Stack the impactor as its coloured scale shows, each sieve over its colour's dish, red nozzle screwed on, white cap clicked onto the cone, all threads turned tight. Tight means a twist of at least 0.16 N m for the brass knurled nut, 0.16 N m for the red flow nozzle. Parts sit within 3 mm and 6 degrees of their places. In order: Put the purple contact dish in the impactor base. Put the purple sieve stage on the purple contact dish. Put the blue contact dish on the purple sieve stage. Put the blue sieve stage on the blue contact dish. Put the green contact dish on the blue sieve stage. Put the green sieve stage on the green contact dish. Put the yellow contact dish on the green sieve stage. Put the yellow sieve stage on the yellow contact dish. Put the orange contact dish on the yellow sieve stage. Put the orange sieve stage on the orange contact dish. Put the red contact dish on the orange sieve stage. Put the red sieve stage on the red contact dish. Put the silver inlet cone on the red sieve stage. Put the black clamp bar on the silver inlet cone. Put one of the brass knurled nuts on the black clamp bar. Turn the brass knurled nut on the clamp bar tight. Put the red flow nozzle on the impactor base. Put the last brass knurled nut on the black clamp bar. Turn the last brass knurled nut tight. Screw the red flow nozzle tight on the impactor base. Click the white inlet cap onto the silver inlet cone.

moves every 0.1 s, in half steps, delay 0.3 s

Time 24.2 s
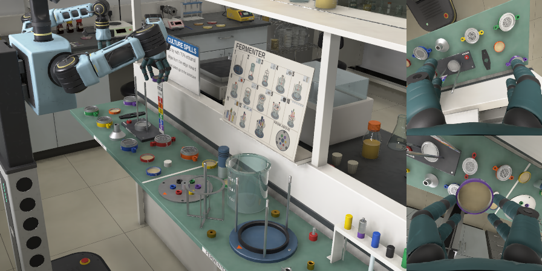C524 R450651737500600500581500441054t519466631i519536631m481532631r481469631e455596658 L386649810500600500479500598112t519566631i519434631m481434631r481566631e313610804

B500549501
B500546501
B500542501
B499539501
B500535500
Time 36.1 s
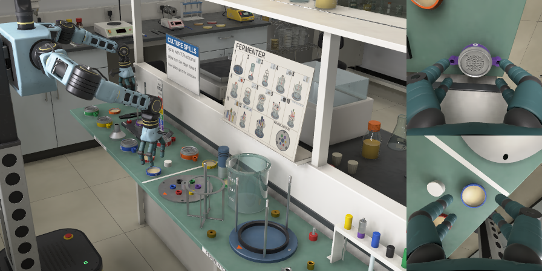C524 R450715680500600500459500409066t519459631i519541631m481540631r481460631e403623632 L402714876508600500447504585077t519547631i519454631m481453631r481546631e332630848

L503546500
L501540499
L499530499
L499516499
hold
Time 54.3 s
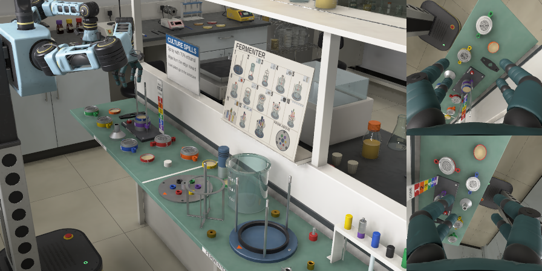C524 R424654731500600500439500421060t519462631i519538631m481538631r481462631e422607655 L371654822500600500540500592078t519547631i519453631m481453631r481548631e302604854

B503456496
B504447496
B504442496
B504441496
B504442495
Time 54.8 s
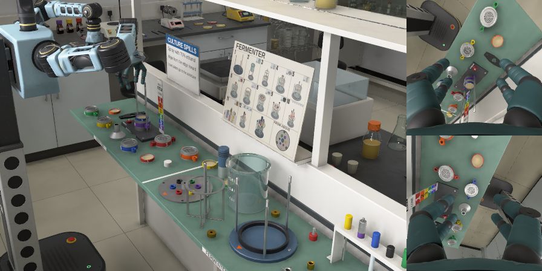C524 R431653722500600500438500421060t519462631i519538631m481538631r481462631e429607644 L378654813500600499541501591078t519547631i519453631m481453631r481548631e310603845

B504447496
B503456497
B502467498
B501480498
L492500509
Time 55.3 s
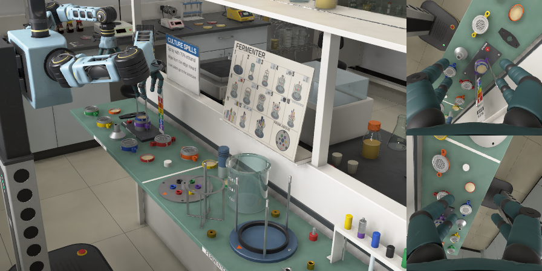C524 R449654694500600500437500422060t519462631i519538631m481538631r481462631e446607619 L398654787500600500542500591078t519547631i519453631m481453631r481548631e329604820

hold
hold
hold
hold
hold
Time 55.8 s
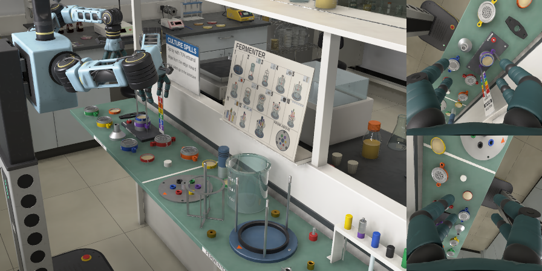C524 R454654686500600500437500423060t519462631i519538631m481538631r481462631e451606611 L404654779500600500543500590078t519547631i519453631m481453631r481548631e335604813

hold
hold
hold
R511498494 L501512490
R530500484 L507530476
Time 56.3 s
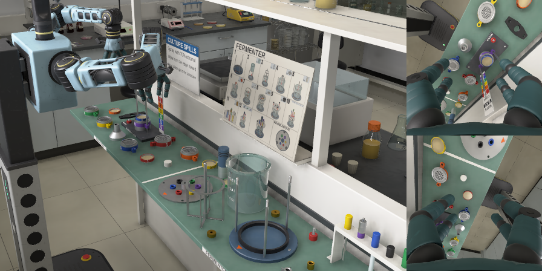C524 R455654686500600500437500423060t519462631i519538631m481538631r481462631e450607610 L404654779500600500543500590078t519547631i519453631m481453631r481548631e335604813

R562500469 L515558453500502500500
R590500457 L523582435500506500500
R616504446 L528606418500508500500
R631512439 L534622407500510500500
R636532438 L535630400499512499500e613534471
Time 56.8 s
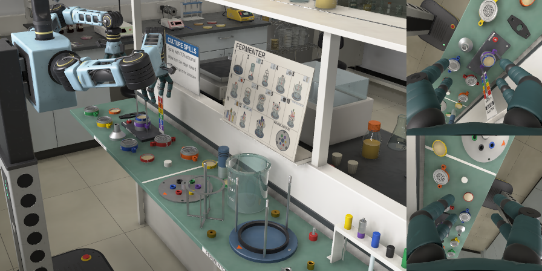C524 R459654685500600500437500423060t519462631i519538631m481538631r481462631e450608609 L405658776500600500543500590078t519547631i519453631m481453631r481548631e338604812

R631556439499506499500 L535632400499512499500e614538462
R616586446499528499500e507518507 L534632398500512497500e614550453
R600608453500552497500 L534632401500512497500e612564442
R586618459499574496500 L531626407499510496500e600566439
R579622463499586496500 L527618417497510497500
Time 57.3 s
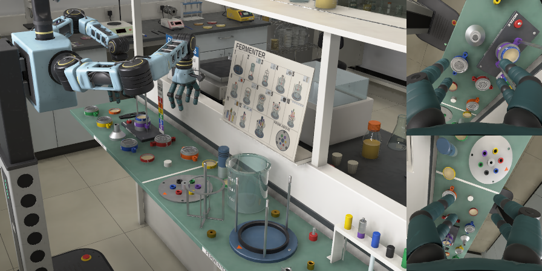C524 R485658674499600501436500423060t519462631i519538631m481538631r481462631e449611606 L413683758499600500549500587078t519547631i519453631m481453631r481548631e359610808

R573618466499592496500 L518596439
R569616467499594496500 L511572463
R569616470499594496500 L503540483
R569618470499594499500 L500518494
R566616470500584497500
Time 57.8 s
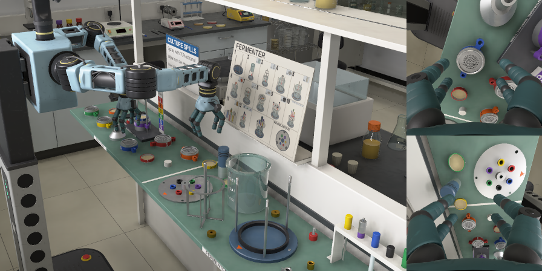C524 R504682665499600500408499462060t519462631i519538631m481538631r481462631e452617610 L419708740499600500555501583078t519547631i519453631m481453631r481548631e378622796

R558610473500570497500
R542590480499548496500
R525566489
R510538496
R503516500500504497500
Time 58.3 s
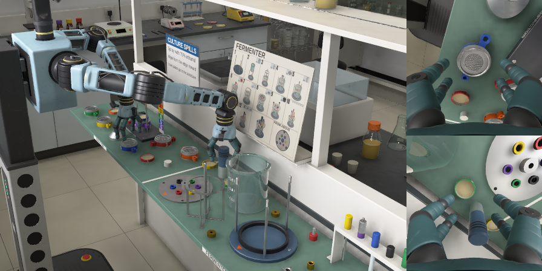C524 R519706658499600500403499522060t519462631i519538631m481538631r481462631e457626621 L420713737500600500556500583078t519547631i519453631m481453631r481548631e380626794

hold
hold
hold
hold
hold
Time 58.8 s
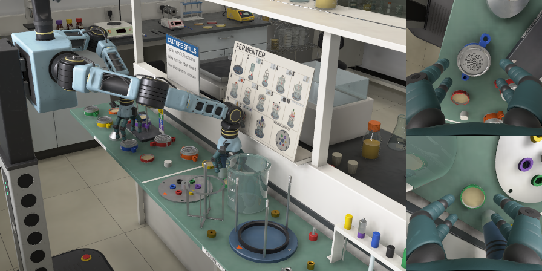C524 R522714657500600500406500534060t519462631i519538631m481538631r481462631e458630627 L420713737500600500556500583078t519547631i519453631m481453631r481548631e380626794

R496498501 L496500501
L496500504
hold
L497500503
R496498501
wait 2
L497506500
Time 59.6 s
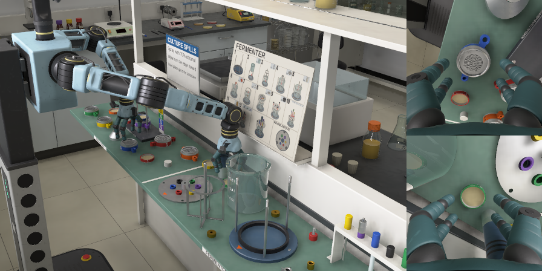C524 R522715657500600500406500534060t519462631i519538631m481538631r481462631e458631627 L420713738500600500556500583078t519547631i519453631m481453631r481548631e380626795

L496514499
L496528499
L496538499501498499500
L496546499
L497548500
L496542501
L497530500
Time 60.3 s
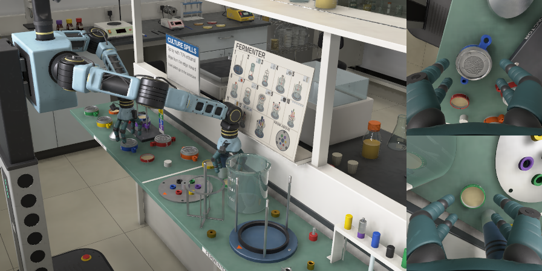C524 R522715657500600500406500534060t519462631i519538631m481538631r481462631e458631627 L420717737500600500555500583078t519547631i519453631m481453631r481548631e381628794

L496518501
hold
hold
hold
L497498500
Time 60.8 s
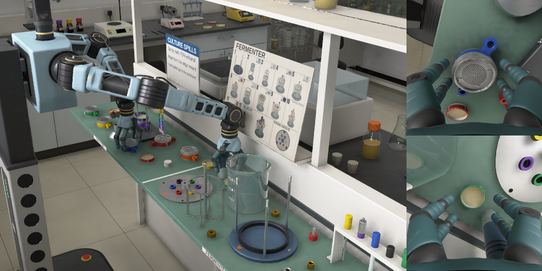C524 R522715657500600500406500534060t519462631i519538631m481538631r481462631e458630627 L420725737500600500555500584078t519547631i519453631m481453631r481548631e381633792

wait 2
L497500500t499495500i500504500m500504500r500495500
L497502500
Li500504500m500504500r500495500
Lt500495500i500504500m500504500r500495500
Lt500495500i500504500m500504500r500495500
Lt500495500i500504500m500504500r500495500
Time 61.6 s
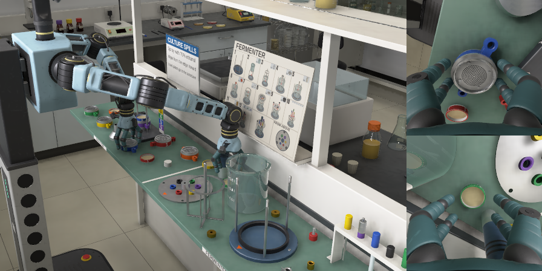C524 R522715657500600500406500534060t519462631i519538631m481538631r481462631e458631627 L420726737500600500555500584071t518543631i519456631m481456631r481544631e381633792

Lt500495500i500504500m500504500r500495500
Lt501500500i500505500m500505500r500495500
Lt500496500i500507500m500507500r500493500
L499496501t500491498i500515498m500515498r500485498
L497484503t500485498i500521497m500521497r500478497
L499464507i500521497m500521497
L497434517
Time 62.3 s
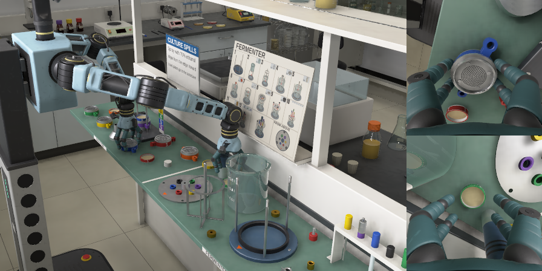C524 R522715657500600500406500534060t519462631i519538631m481538631r481462631e458631627 L420726737500600500555500584062t519538631i519460631m481460631r481538631e381633792

L496404530e477442531
L497378548e460424545
L496364564
L496356572
L494356576
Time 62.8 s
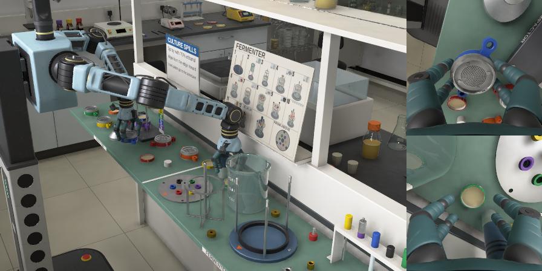C524 R522715657500600500406500534060t519462631i519538631m481538631r481462631e458630627 L420714740500600500555499584059t519536631i519461631m481461631r481537631e379628795

L494356579
L494356579
L496354581
L499356581e439448516
L511362585e456454507
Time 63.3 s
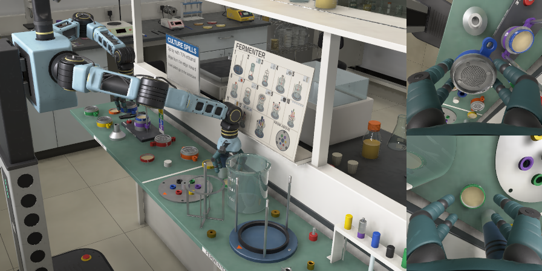C524 R522715657500600500406500534060t519462631i519538631m481538631r481462631e458630627 L419685756501600500555499584059t519536631i519461631m481461631r481537631e366612805

L530378589e475462500
L557420585e510478490
L577464576
L571502556
L552520535
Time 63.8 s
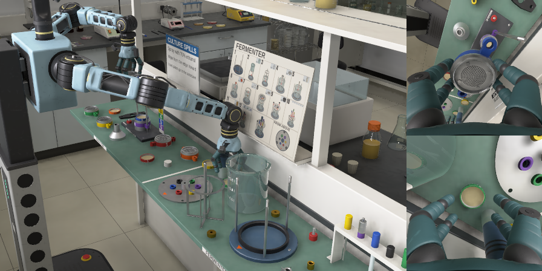C524 R522715657500600500406500534060t519462631i519538631m481538631r481462631e458630627 L422658773501600500555500584059t519536631i519461631m481461631r481537631e354602809

L527518518501502499500
hold
L500502503
hold
hold
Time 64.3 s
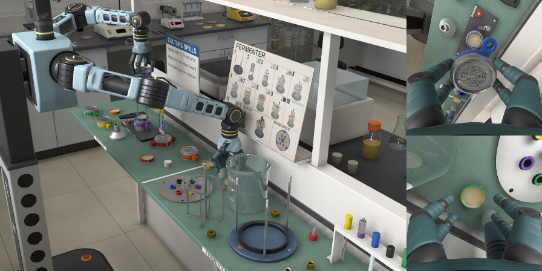C524 R523715657500600500406500534060t519462631i519538631m481538631r481462631e458630627 L434658782500600500555500583059t519536631i519461631m481461631r481537631e360602806

hold
L486502509
L475506514500502500500
L469518517
L472530514
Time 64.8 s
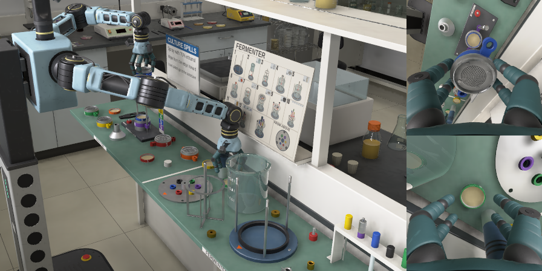C524 R522715657500600500406500534060t519462631i519538631m481538631r481462631e458630627 L434658782500600500556500583059t519536631i519461631m481461631r481537631e360603806

L482534510
L490530504t499488499i501521497m501521497r501480497
L496524501i501521497m501521497r501480497
L497520500i501521497m501521497r501480497
L496514499t500488498i501521497m501521497r501480496
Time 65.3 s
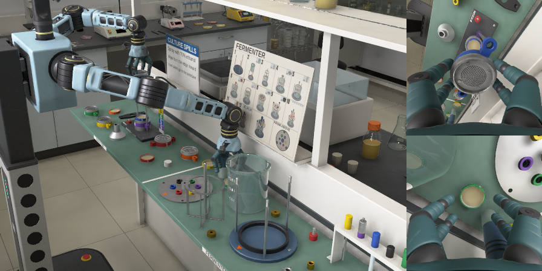C524 R522715657500600500406500534060t519462631i519538631m481538631r481462631e458630627 L429663785500600500556500583059t519536631i519461631m481461631r481537631e356605808

Li501521497m501521497r501480496
Li501521497m501521497r501480496
Li501521497m501521497r501480497
Li501521497m501521497r501480497
Li501521497m501521497r501480497
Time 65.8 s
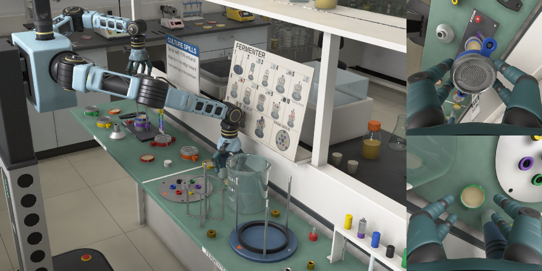C524 R522715657500600500406500534060t519462631i519538631m481538631r481462631e458630627 L429667785500600500556500583059t519536631i519461631m481461631r481537631e356606809

R497502500 L497506500i501521497m501521497r501480497
R497508500 L497518500i501521497m501521497r501480497
R500520500 L497540500i501521497m501521497r501480497
R500532500 L497562500i501521497m501521497r501480497
R501542501 L497582500i501521497m501521497r501480497
R499546501 L497590500i502521497m502521497r501480497
R499542501 L497594500i502521497m502521497r502480497e513530499
R497534500 L497596500i502521497m502521497r502480497
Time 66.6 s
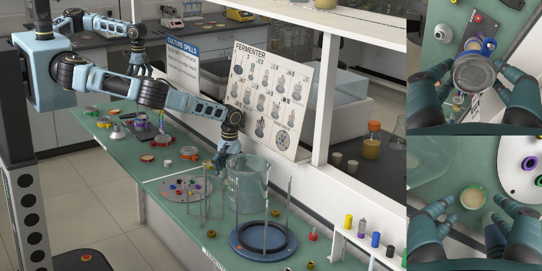C524 R523718657500600500406500534060t519462631i519538631m481538631r481462631e458632629 L429672785500600500556500583059t519536631i519461631m481461631r481537631e356609809

R496522499 L497594500i502521497m502521497r502480497
L496594499i502521497m502521497r502480497
L494592500i502521497m502521497r502480497
L496586499i502521497m502521497r502480497
R497498500 L496570501i502521497m502521497r502480497
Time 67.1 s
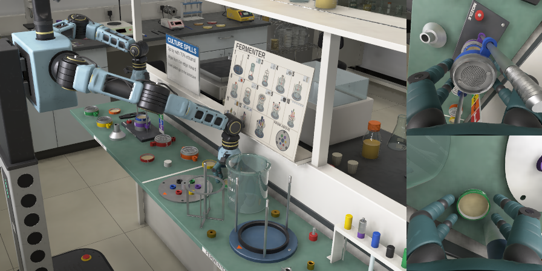C524 R523726657500600500406500534060t519462631i519538631m481538631r481462631e458638634 L429692785500600500556500583059t519536631i519461631m481461631r481537631e359616809

R497498500 L497550500i502521497m502521497r502480497
L497532500i502521497m502521497r502480497
L497522500i502521497m502521497r502480497
L497514500i502521497m502521497r502480497
Li502521497m502521497r502480497
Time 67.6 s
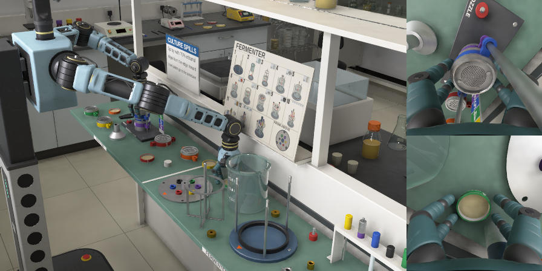C524 R523727657500600500406500534060t519462631i519538631m481538631r481462631e458638634 L429709785500600500556500583059t519536631i519461631m481461631r481537631e362623808

Lt499488499i502521497m502521497r502480497
Li502521497m502521497r502480497
Li502521497m502521497r502480497
Li502521497m502521497r502480497
Rt500505500i500495500m500495500r500505500 Lt500491499i502516498m502516498r502485498
Lt500497500i501505500m501505500r501495500
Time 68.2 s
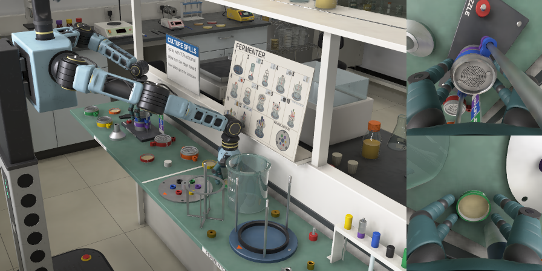C524 R523727657500600500406500534060t519462631i519538631m481538631r481462631e458638634 L429712785500600500556500583059t518537631i519461631m481461631r481537631e363625807

R497500500t500505500i500495500m500495500r500505500 L497498500t500501500i500499500m500499500r500501500
Rt500505500i500495500m500495500r500505500 Lt500503500i500497500m500497500r500503500
Rt500505500i500495500m500495500r500505500 L497494500t500505500i500495500m500495500r500505500
Rt500505500i500495500m500495500r500505500 L497482500t500510500i500491500m500491500r500509500
Rt500502500i500495500m500495500r500505500 L497462500t500508500i500494500m500493500
Rt500502499i500497499m500497499r500503499 L497430500t500504500i500497500m500497500r500505500
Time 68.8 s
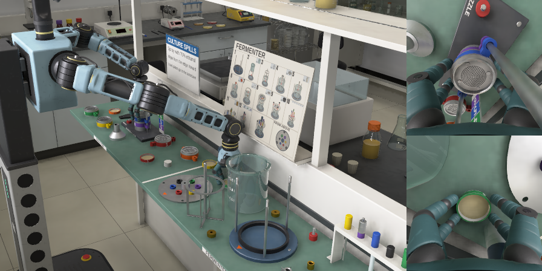C524 R523727657500600500406500534048t519468631i519532631m481532631r481468631e458638635 L429712785500600500556500583064t519539631i519459631m481458631r481540631e363625807

Rt500507499i500489498m500489498r500511498 L497398500
Rt500513497i500482495m500482495r500518495 L500368500m500501500e482442507
R494494500t500514496i500479494m500480494r500521494 L497350500e482434504
R493482499t500513497m500480495 L497338500
R486466494r500519495 L492336500
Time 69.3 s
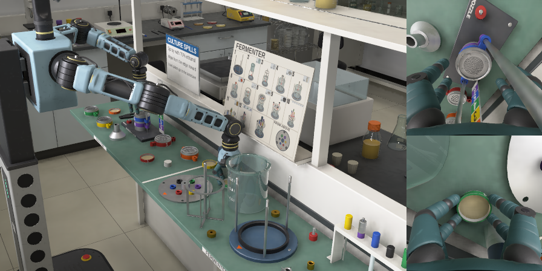C524 R523727657500600500406500534043t519471631i519530631m481529631r481471631e458638635 L429700785501600500556500583078t519547631i519453631m481452631r481547631e360620808

R460450477500498500500e494448426 L473342507
R429442466500494500500t499512497 L446356517
R394436482501492501500 L407392531
R373432512501490501500 L374430544
R376424557501486501500 L353462554
